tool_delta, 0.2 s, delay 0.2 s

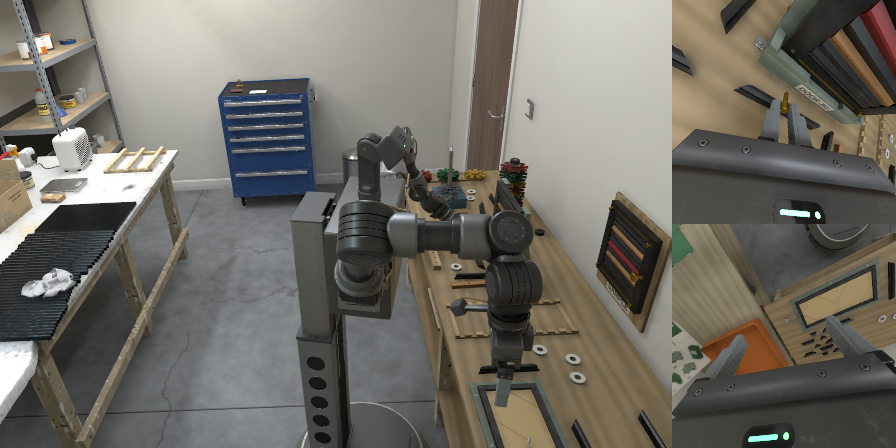R 266 722 681, 0 100 0, 22 0 98, 110. L 500 1134 1866, 72 68 -15, 20 -40 -89, 12. Base. Camera 2001, -2 49 87, 100 5 0

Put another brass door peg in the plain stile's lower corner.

R500500500 L514495522505517529488 B500500500
